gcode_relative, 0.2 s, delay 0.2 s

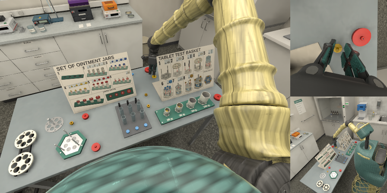R 842 -344 936, 0 0 -100, 84 -55 0, 28. Base. Head -20 51. Camera 122 -26 1602, 59 -21 -78, -34 -94 0

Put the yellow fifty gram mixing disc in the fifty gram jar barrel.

G91 G1 X-0.8 Y0.0 Z-10.0
